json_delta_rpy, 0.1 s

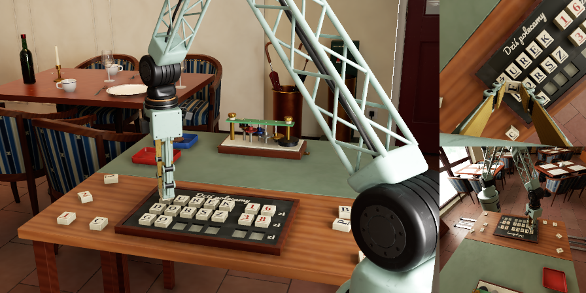R 661 -455 79, 2 -2 -100, -59 80 -3, 43. Base. Camera 79 854 690, 29 -90 -33, -95 -30 -2

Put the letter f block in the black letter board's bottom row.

{"arm": {"position": {"x": -15.3, "y": 20.5, "z": 0.1}, "rotation": {"roll": 0.0, "pitch": 0.0, "yaw": -7.3}, "grip": 0.19}}
